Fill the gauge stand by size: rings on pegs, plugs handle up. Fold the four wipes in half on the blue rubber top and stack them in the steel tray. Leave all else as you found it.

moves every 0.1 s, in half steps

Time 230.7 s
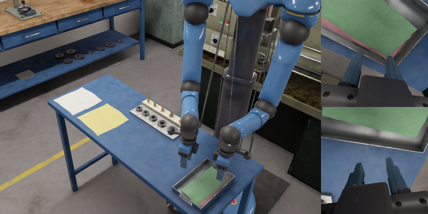C537 R535770500500600500458500409044e546721586 L572770483499600501542500591044e629722548

hold
hold
hold
B499498499
B498491495
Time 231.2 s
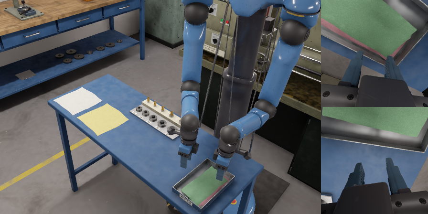C537 R534771501500600501457500410044e546721586 L572770483499600501543500590044e629722548

B496481491
B493471486
B491463482
B490456479
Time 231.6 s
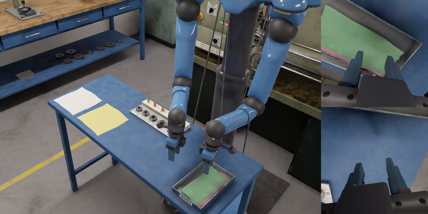C537 R519771513500600501453500412044e536721596 L555770494499600501547500588044e618722555

B489452477
B487450476
B487450475
B488451475
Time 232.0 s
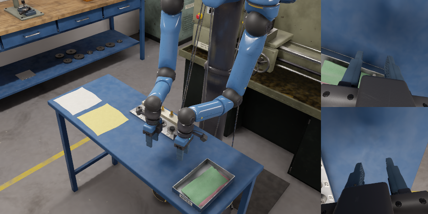C537 R494771536500600500446500416044e518721617 L529770514500600501554500584044e596722569

B489454477
B490459480
B491465483
B493473486
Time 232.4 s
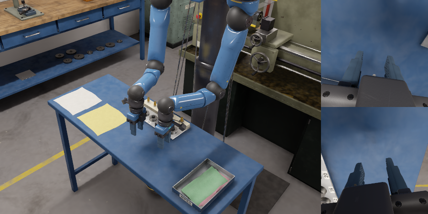C537 R476771555500600500441500419044e504721635 L509770531500600500559500581044e579722583

B496482491
B498492496
B500494497
B501488493
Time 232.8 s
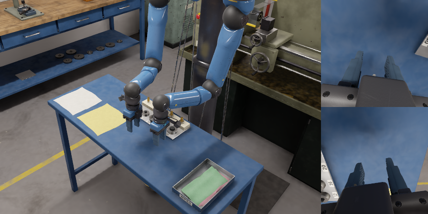C537 R472770560500600500440500420044e501721641 L505770535499600501560500580044e574722587

B501475488
B501463483
B501453479
B500447475
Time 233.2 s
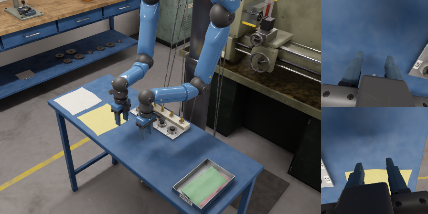C537 R453771575500600501436500423044e488721652 L485770549499600501564500577044e559722595

L497500508499500498500 B500444473
B500444473
B501446474
B501450476
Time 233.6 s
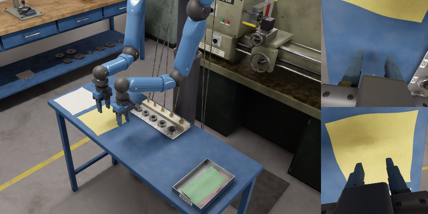C537 R427771601500600500429500429044e469721675 L456770572500600501570500571044e535722611

B501456479
B500464482
B500473486
B500485492
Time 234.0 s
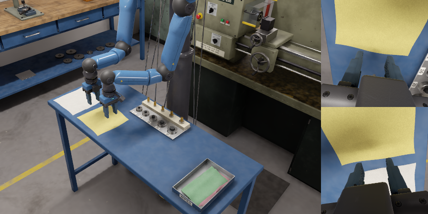C537 R413771618501600500426500433044e457721690 L440770587501600500574499567044e519722623

hold
hold
hold
hold
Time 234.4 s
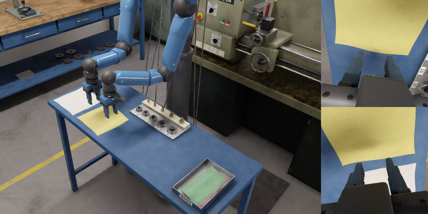C537 R414770616500600501426500433044e457721691 L442770585500600501574499567044e519722624

hold
hold
hold
L504502502
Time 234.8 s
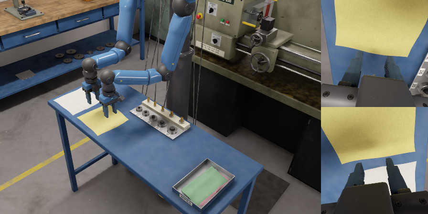C537 R413771618500600500426500433044e457721691 L440770587500600500574500567044e518722624

hold
hold
R503504503 L504504502
R501510504 L501510504
